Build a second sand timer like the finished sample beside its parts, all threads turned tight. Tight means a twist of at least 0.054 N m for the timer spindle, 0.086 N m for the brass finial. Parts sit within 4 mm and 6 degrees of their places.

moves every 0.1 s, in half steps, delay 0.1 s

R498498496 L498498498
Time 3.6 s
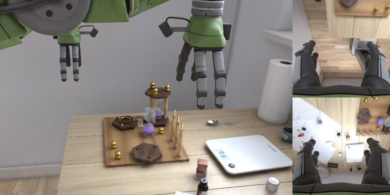C524 R526549384500600500483500599126t518426647i518574647m482574647r482426647e463501341 L437569464500600500517500401126t518574647i518426647m482426647r482574647e393534407

B500503500
B501510500
B501519500
B502529500
B502538500
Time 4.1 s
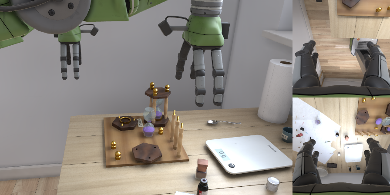C524 R526549388500600500483500599126t518426647i518574647m482574647r482426647e463501345 L437568469500600500517500401126t518574647i518426647m482426647r482574647e392534412

B503545499
B503551499
B503554500
B503556500
B503557499
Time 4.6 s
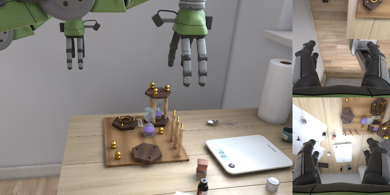C524 R523549416500600500483500599126t518426647i518574647m482574647r482426647e460501370 L434569496500600500517500401126t518574647i518426647m482426647r482574647e390534436

B503556499
B503553500
B503548500
B503541500
B502534500
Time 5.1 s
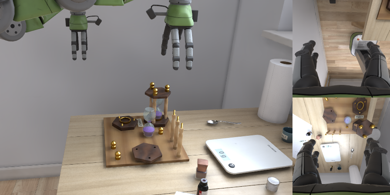C524 R520549444500600500484500599126t518426647i518574647m482574647r482426647e457501399 L431569525500600499517500401126t518574647i518426647m482426647r482574647e387534465

R498498492 B501525500
B501516499
hold
hold
hold
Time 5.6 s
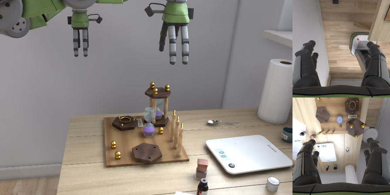C524 R519549453500600500484500599126t518426647i518574647m482574647r482426647e456501410 L430569534500600500516500401126t518574647i518426647m482426647r482574647e385533477

B500501500
L498502502500506500500
L498506504502514502500
L500508502504522504500
L502508496504532506500
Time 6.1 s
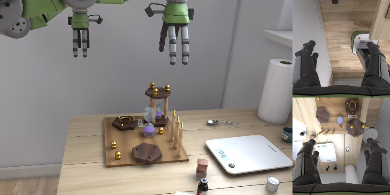C524 R519549454500600500484500599126t518426647i518574647m482574647r482426647e456501411 L430570534499600501510501400126t518574647i518426647m482426647r482574647e386534477

L506508494506540506500
Re502498500 L506510496508550508500e506516500
L508514500508560512500
L510516502508568514500
L512516502509574516500
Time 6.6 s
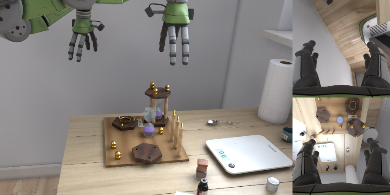C524 R519549453500600500484500599126t518426647i518574647m482574647r482426647e456501411 L432573534492599509464506407126t518574647i518426647m482426647r482574647e386537476

L514518498509582520500
L516516497509588524500
L520514497509594526500
L524514497507598530500
L526514497507602534500
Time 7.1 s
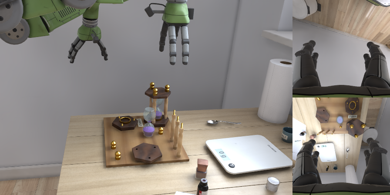C524 R519549453500600500484500599126t518426647i518574647m482574647r482426647e456501411 L437578535485596526407496463126t518574647i518426647m482426647r482574647e387538474

L530512497509604538500
L534510495509606540500
L536506491510606546500
L538504489512606550500
L542502487514606552500
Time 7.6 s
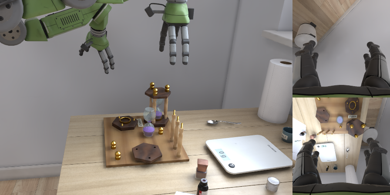C524 R519549453500600500484500599126t518426647i518574647m482574647r482426647e456501411 L447581535486585550433455559126t518574647i518426647m482426647r482574647e387538470

L544500485514604554500
L543496481516600557500
L545496478520596559500
L498500500500502502500
hold
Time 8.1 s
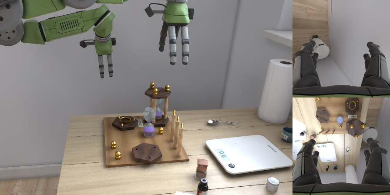C524 R519549453500600500484500599126t518426647i518574647m482574647r482426647e456501411 L454580533492580560477440577126t518574647i518426647m482426647r482574647e386538469

L498498498
hold
hold
L500498498502504502500t500496500i500504500m500504500r500496500
L504496498502508508500t500490500i500510500m500510500r500490500
L510496494505516516500t500488500i500512500m500512500r500488500
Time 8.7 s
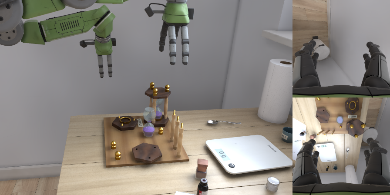C524 R519549453500600500484500599126t518426647i518574647m482574647r482426647e456501411 L454581534492579561481439577126t518571647i518429647m482429647r482571647e386538469

L514494494507524522500t500490500i500511500m500511500r500489500
L514496492507532532500t500493500i500511500m500511500r500489500
L514496488507538540500t500495500i500511500m500511500r500489500
L511496484505542544500t500495500i500511500m500511500r500489500
L507498482506544546500t500494500i500511500m500511500r500489500
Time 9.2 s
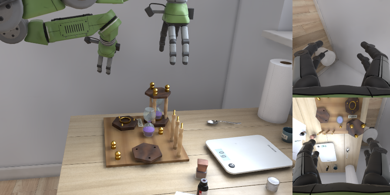C524 R519549453500600500484500599126t518426647i518574647m482574647r482426647e456501411 L458580532488573568520435573094t518557647i518447647m482447647r482553647e390536469

L503500482506544546500t500493500i500511500m500511500r500489500
L501500480506546546500t500492500i500511500m500511500r500489500
L497502480506546546500t500491500i500512500m500512500r500488500
L497504478508544546500t500491500i500512500m500512500r500488500
L497506476510546546500t500491500i500512500m500512500r500488500
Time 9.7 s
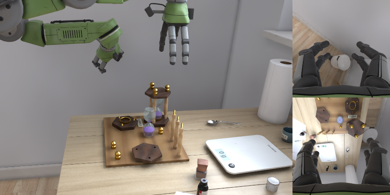C524 R519549453500600500484500599126t518426647i518574647m482574647r482426647e456501411 L459580527489564576573453550065t518545647i518464647m482464647r482536647e390534468

L497508476509548544500t500491500i500512500m500512500r500488500
L497512474509548542500t500488500i500513500m500513500r500487500
L497514472511548540500t500488500i500513500m500513500r500487500
L499518466513550534500t500487500i500506500m500506500r500494500
L503522462515552528500t500487500i500505500m500505500r500495500
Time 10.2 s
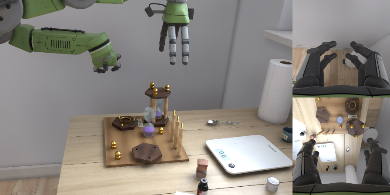C524 R519549453500600500484500599126t518426647i518574647m482574647r482426647e456501411 L459583521502554584599486507030t518528647i518482647m482482647r482518647e383535466

L505526456517554519500t500496499i500503499m500503499r500497499
R496500498t500503500i500498500m500498500r500502500 L506526452516554511500t500492496i500515494m500515494r500485494
R488510500t500508500i500492500m500492500r500508500 L506526446516552503500t500497500i500501500m500501500r500499500
R478526505500498500500t500512500i500488500m500488500r500512500 L504526442514550496500t500495499i500506498m500506498r500494498
R460548511500496500500t500510500i500489500m500489500r500511500 L502524438514548490500t500487495i500516492m500516492r500484492
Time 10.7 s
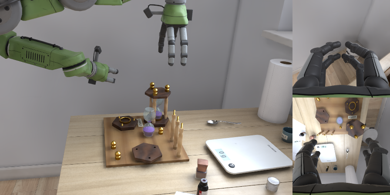C524 R517551454500600500484500599120t518432647i518568647m482568647r482432647e455502411 L462590508537543583591501459010t518517646i518490645m482490645r482510645e368537467

R445566518500496500500t500508500i500490500m500490500r500510500 L498520434512546488500t500500501i500495502m500495502r500504502
R435580520500496500500t500506500i500496500m500496500r500504500 L490520430512544486500t500502502
R431586522500494500500i500496500m500496500r500504500 L484518429509542484500r500509503
R431590522500494500500t500502501i500487501m500487501r500513501 L478520429510540486500i500495501m500496501
R431588522502494500500t500496500i500499500m500499500r500501500 L474518433510536486500r500502500
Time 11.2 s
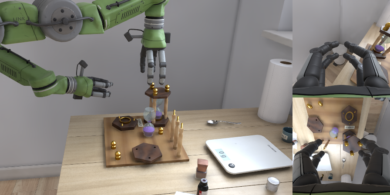C524 R502571459500600499479501598097t518444647i518557647m482557647r482443647e445520411 L461595489571528564567499426012t518515646i518486647m482486647r482514647e353543474

R431588522502494500500t500499500i500498500m500498500r500502500 L472516443508530488500
R431588522500494500500t500501499i500505499m500505499r500495499 L474514455506524492500
R439592518500494500500 L481510467504518494500
R450594514 L487508478502510496500
R468588509502498500500 L494504488
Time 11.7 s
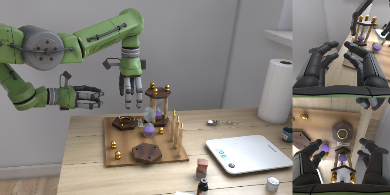C524 R484595465500600499474501597095t518444647i518555647m482555647r482445647e432537409 L455599477586519547548499412013t518515646i518485646m482485647r482515647e350545485

R484574505 L498500496502502500500
R494550500
R498526498 L498498498500500500500
R498510498
R498502496500500500500
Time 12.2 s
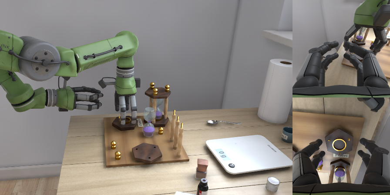C524 R481610466500600500473500596095t518444647i518555647m482555647r482445647e430544409 L455599476587518546547499412013t518515646i518485646m482485647r482515647e350545486

hold
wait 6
L498498496
R498498498
hold
Le483542519
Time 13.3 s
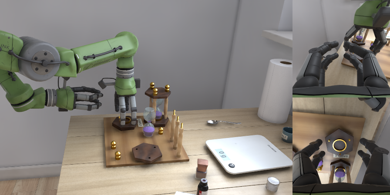C524 R481610466500600500473500596095t518444647i518555647m482555647r482444647e430544409 L455599476587518546547499412013t518515646i518485646m482485647r482515647e350545486

Le483542519
Le496504502
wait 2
R500502496
R500510494
R500518492
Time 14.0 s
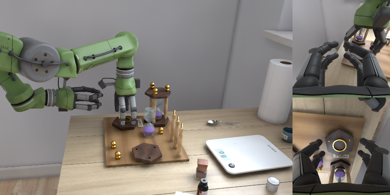C524 R481611466500600500473500596095t518444647i518556647m482556647r482444647e429544409 L455599476587518546547499412013t518515646i518485646m482485647r482515647e350546487

R500520492t500506500i500498500m500498500r500502500
R500518494t500508500i500495500m500495500r500505500
R500512498t500506500
Rt500502500i500495500m500495500r500505500
Ri500495500m500495500r500505500
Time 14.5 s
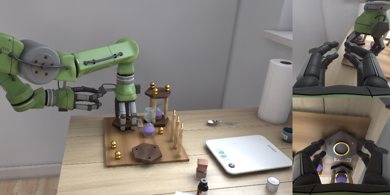C524 R482616465500600500473500596085t518451647i518552647m482552647r482448647e430546408 L455599476587518546547499412013t518515646i518485646m482485647r482515647e350546486

Ri500495500m500495500r500505500
Rt500502500i500495500m500495500r500505500
Rt500503500i500501500m500501500r500501500
Rt500500501i500498500m500498500r500502500
Rt500507500i500488500m500488500r500512500
Rt500514499i500476498m500476498r500523498
Rt500519498i500471496m500471496r500529496
hold
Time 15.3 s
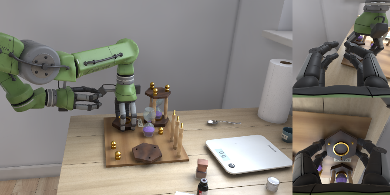C524 R482616465500600500473500596077t518453647i518546647m482546647r482453647e430546408 L455599476587518546547499412013t518515646i518485646m482485647r482515647e350546487

R498498496
R496496492i500473496
R494494486
R489492474
R485494464
R483498465
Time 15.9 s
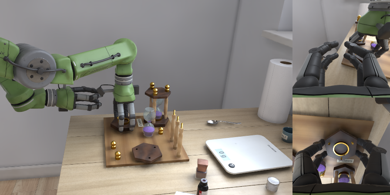C524 R480615460500600500473500596077t518453647i518546647m482546647r482453647e426549404 L455599476587518546547499412013t518515646i518485646m482485647r482515647e350546487

R485502472
R493502484
R498502492
hold
R498500498
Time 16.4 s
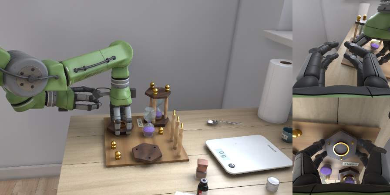C524 R478616456500600500473500596077t518453647i518546647m482546647r482453647e424551401 L455599476587518546547499412013t518515646i518485646m482485647r482515647e350546486

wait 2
Rt500513499i500479498m500479498r500521498
Rt500504500i500493500m500493500r500507500
Rt500499500i500501500m500501500r500499500
Rt500499500i500501500m500501500r500499500
Rt500499500i500502500m500502500r500499500
Rt500498500i500502500m500502500r500498500
Rt500495500i500506500m500506500r500495500
Rm500505500
Rr500497500
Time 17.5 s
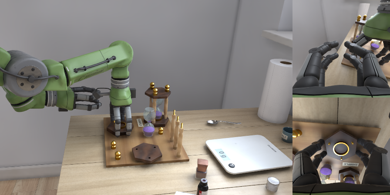C524 R478616456500600500473500596086t518448647i518550647m482550647r482449647e424551401 L455599476587518546547499412013t518515646i518485646m482485647r482515647e350546486

hold
hold
hold
R498486498
R500468498 L498498494
R502440498500496500500 L505500484500504500500e506510502
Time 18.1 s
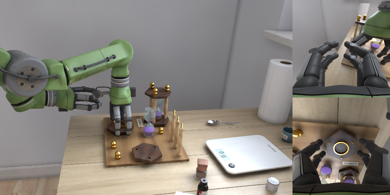C524 R478614456500600500473500596092t518446647i518554647m482554647r482446647e424550401 L455599476587518546547499412013t518515646i518485646m482485647r482515647e350546486

R506418498500488500500t500506500i500498500m500498500r500503500 L517504467500508500500e510522500
R518402497500470500500t500511500i500492500m500492500r500508500 L532508443500516500500e516536493
R532400493500450500500t500513500i500488500m500488500r500512500 L543514424500522500500
R546406490500430500500i500488500m500488500r500512500 L545520420500522500500
R556418490498416500500i500488500m500488500r500512500 L540524429500520502500
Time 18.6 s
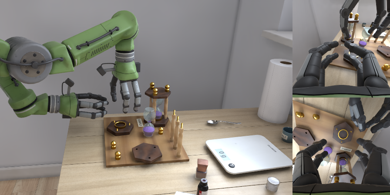C524 R483591456500600501447500585072t518457647i518545647m482545647r482455647e427543402 L463602462592518535536499407013t518515646i518485646m482485647r482515647e354552485

R560440488498406500500t500502500i500488500m500488500r500512500e542430513 L526524451500514502500
R559460484500400500500t500503500i500488500m500488500r500512500 L513518476500508500500
R559480482500396500500t500509500i500488500m500488500r500512500 L502512490
R559494478500394500500t500512500i500488500m500488500r500512500 Le490518508
R561496474500392498500t500512500i500495500m500495500r500505500 Le492514508
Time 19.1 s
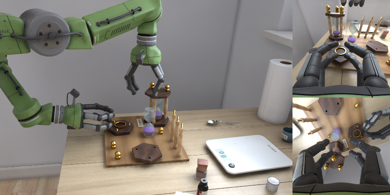C524 R502579452499600500400499501043t518468647i518526647m482526647r482474647e441524405 L469607453595518527527499404013t518515646i518485646m482485647r482515647e360556480

R561500472500394498500t500512500i500494500m500494500r500505500
R559504470502398498500t500503499i500495499m500495499r500505499
R555510470502408498500t500507498i500485496m500485496r500514496e538482495
R539526475500430498500t500501500i500499500m500499500r500501500e530498495 Le498502500
R525534483500454498500t500508499i500493498m500493498r500506498
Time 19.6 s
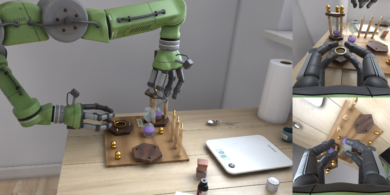C524 R516582445500600500431500428021t518479646i518515645m482515645r482485645e450518404 L469607453595518527527499404013t518515646i518485646m482485647r482515647e359557481

R512530492500478500500t500500501i500505502m500506502r500495502 L498498500
R502520496t500500501i500504501
R498510498502500498500t500498501
R498502498502500498500
hold
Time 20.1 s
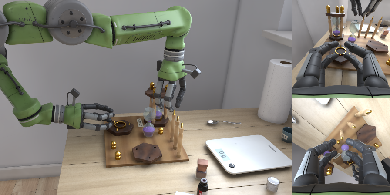C524 R518588444500600500442500418023t518480647i518519646m482520647r482481646e452520404 L469607453595518527527499404013t518515646i518485646m482485647r482515647e359557481

hold
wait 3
R498502498
R498508496
R498514494
R498520492
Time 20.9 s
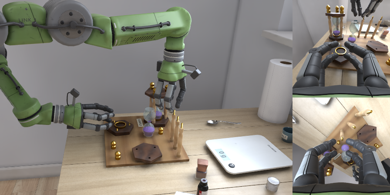C524 R519589444500600500442500418024t518480647i518520646m482520647r482481647e452520404 L469607453595518527527499404013t518515646i518485646m482485647r482515647e359557481

R500522492
R500520494t500503500i500498500m500497500r500503500
R498512498t500505500i500496500m500495500r500505500
R498506498t500505500i500496500m500495500
R498502498t500505500i500496500m500495500r500505500
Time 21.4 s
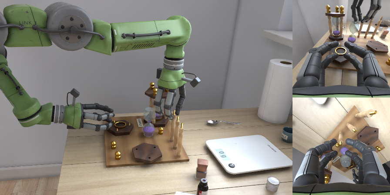C524 R519594443500600500442500418018t518484647i518517646m482517647r482484647e452523403 L469607453595518527527499404013t518515646i518485646m482485647r482515647e359557481

Rt500505500i500496500m500495500r500505500
Rt500505500i500496500m500495500r500505500
Rt500505500i500495500m500494500r500505500
Rt500500499i500501500m500494500r500505500
Rm500494500r500505500
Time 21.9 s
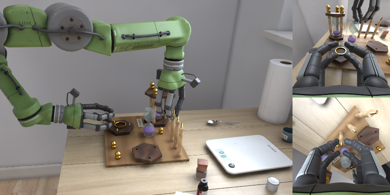C524 R519594442500600500442500418010t518489647i518515647m482511647r482490647e452523403 L469607453595518527527499404013t518515646i518485646m482485647r482515647e359557481

Rt500503499i500497499m500499499r500501499
Rt500508498i500490497m500494497r500506497
Rt500512496i500484494m500488493r500512494
Rt500513494i500481492m500485492r500515492
Rr500514493
hold
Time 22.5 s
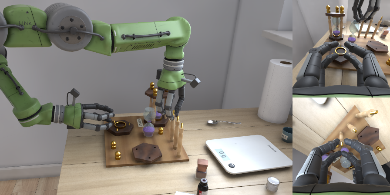C524 R519595442500600500442500418007t518491646i518514647m482505645r482494645e452523403 L469607453595518527527499404013t518515646i518485646m482485647r482515647e359557481

hold
R498488498
R496474498500498500500
R490454492500494500500
R475440485500486500500
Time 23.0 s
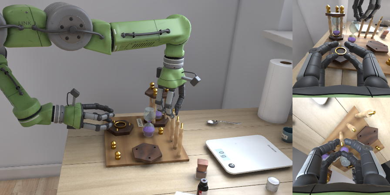C524 R519592442500600500443500418007t518491646i518514647m482505645r482494645e452522403 L469607453595518527527499404013t518515646i518485646m482485647r482515647e359557481

R449442470500470500500
R423456459500454500500
R399474461498436500500
R387486472498424502500
R386494494498418502500
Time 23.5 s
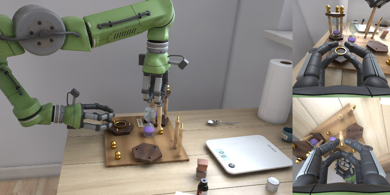C524 R503580435501600501473501404007t518491646i518514647m482505645r482494645e436524395 L469607453595518527527499404013t518515646i518485646m482485647r482515647e359557481

R391500518498418502500
R403506539498424502500
R420512553498432504500
R444524548500450502500
R465536535500468502500
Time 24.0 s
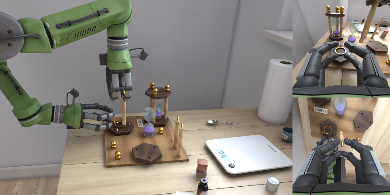C524 R477580441501600500542500409007t518491646i518514647m482505645r482494645e418525390 L469607453595518527527499404013t518515646i518485646m482485647r482515647e359557481

R481534517500484502500
R492524504
R498512498
hold
hold
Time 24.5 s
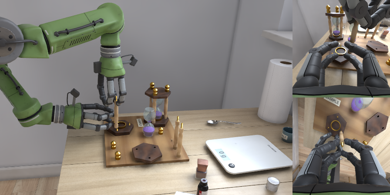C524 R472588446500600500555500417007t518491646i518514647m482505645r482494645e417528392 L469607453595518527527499404013t518515646i518485646m482485647r482515647e359557481

hold
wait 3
L498502498
L498510498
L500514498
L500512498
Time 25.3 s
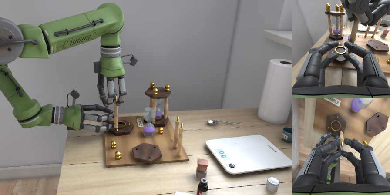C524 R472588446500600500555500417007t518491646i518514647m482505645r482494645e417528392 L469608453595518527527499404013t518515646i518485646m482485647r482515647e360558481

L500510500
L498508500
L498508498
L498510498
L498512500
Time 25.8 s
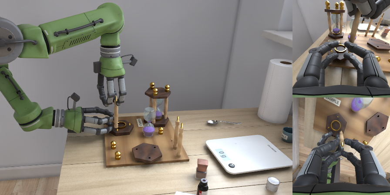C524 R472587446500600500555500417007t518491646i518514647m482505645r482494645e417528392 L469610453595518527527499404013t518515646i518485646m482485647r482515646e361559479

L496514502
L496516502
hold
L496516504
hold
Lm500501500
hold
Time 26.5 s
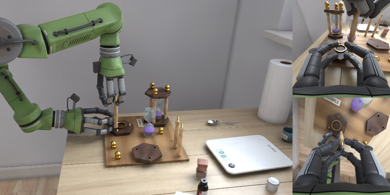C524 R472587445500600500555500417007t518491646i518514647m482505645r482494645e417528392 L469610452595517527527499404013t518515646i518485646m482485646r482515646e361559479

hold
L496518504r500501501
hold
R502500500
R504502500e502508500 L496518506
R506502498e502514500 Le496504502
R506502498e502514500 Le498500500
R506502498e502510500 Lr500501500e500496500
R504506498e502510500 Le500496500
